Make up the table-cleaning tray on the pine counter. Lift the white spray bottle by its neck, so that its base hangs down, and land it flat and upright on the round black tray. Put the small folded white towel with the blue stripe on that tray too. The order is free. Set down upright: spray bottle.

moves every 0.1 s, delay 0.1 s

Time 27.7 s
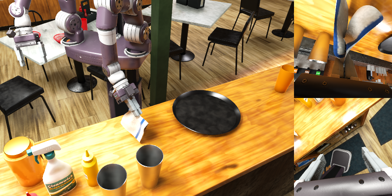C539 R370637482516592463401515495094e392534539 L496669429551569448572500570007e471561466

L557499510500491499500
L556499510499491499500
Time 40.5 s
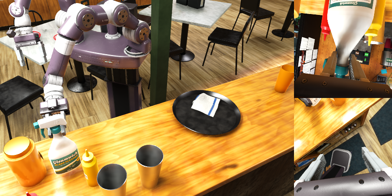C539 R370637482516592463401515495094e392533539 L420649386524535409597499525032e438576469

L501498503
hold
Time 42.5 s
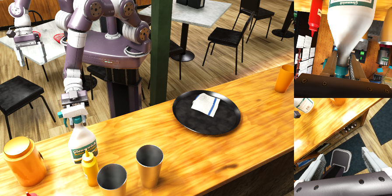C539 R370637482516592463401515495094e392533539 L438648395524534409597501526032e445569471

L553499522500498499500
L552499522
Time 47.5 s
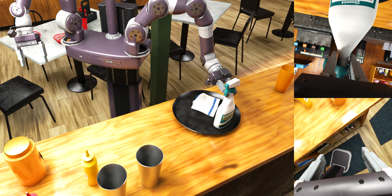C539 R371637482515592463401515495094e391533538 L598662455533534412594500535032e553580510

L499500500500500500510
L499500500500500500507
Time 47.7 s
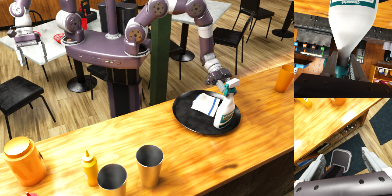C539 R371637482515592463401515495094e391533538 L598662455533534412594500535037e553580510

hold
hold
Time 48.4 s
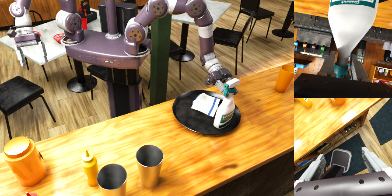C539 R371637482515592463401515495094e391533538 L598662455533534412594500535039e553580510

L497501500
hold
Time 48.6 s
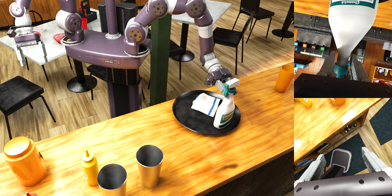C539 R371637482515592463401515495094e391533538 L597662455533534412594500535039e553580510

hold
L498500501
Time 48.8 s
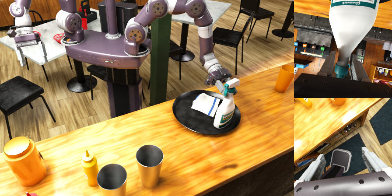C539 R371637482515592463401515495094e391533538 L597662455533534412594500535039e553580510

L497500506
L495500512
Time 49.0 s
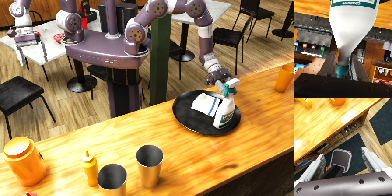C539 R371637482515592463401515495094e391533538 L597662455533534412594500535039e553580510

L492501519
L489500524
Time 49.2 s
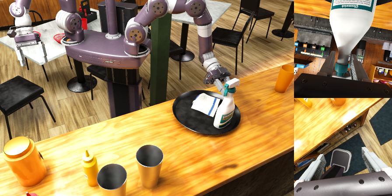C539 R371637482515592463401515495094e391533538 L596662460533534412594500535039e553579513

L487498528
L486496531
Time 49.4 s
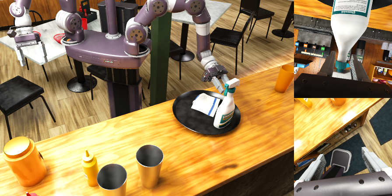C539 R371637482515592463401515495094e391533538 L593662466533534412593500536039e552578517

L486494533
L486493532
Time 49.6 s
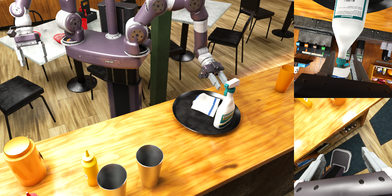C539 R371637482515592463401515495094e391533538 L591661473534534412593500536039e551576523

L489494525
L492496517
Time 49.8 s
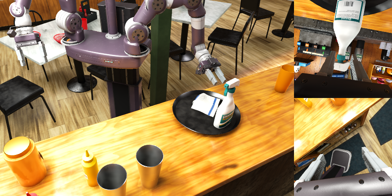C539 R371637482515592463401515495094e391533538 L588659479533534412593500536039e549575527

L496498508
hold
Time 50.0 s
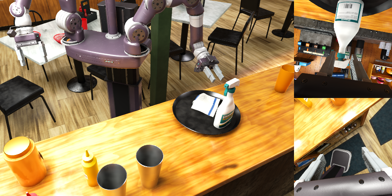C539 R371637482515592463401515495094e391533538 L588659481533534412594500535039e548574529

hold
hold
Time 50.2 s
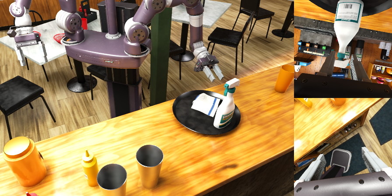C539 R371637482515592463401515495094e391533538 L588659481533534412594500535039e548574529

hold
hold
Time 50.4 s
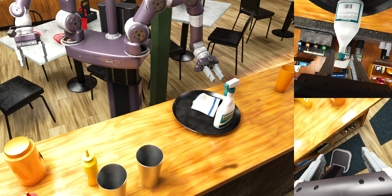C539 R371637482515592463401515495094e391533538 L588659481533534412594500535039e548574529

hold
hold
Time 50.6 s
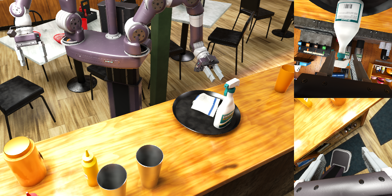C539 R371637482515592463401515495094e391533538 L588659481533534412594500535039e548574529

hold
hold
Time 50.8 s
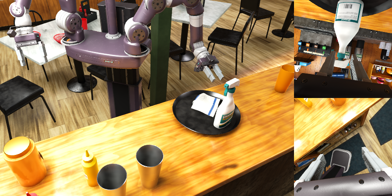C539 R371637482515592463401515495094e391533538 L588659481533534412594500535039e548574529

hold
hold
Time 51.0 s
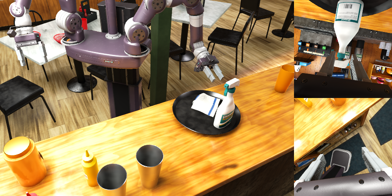C539 R371637482515592463401515495094e391533538 L588659481533534412594500535039e548574529

done
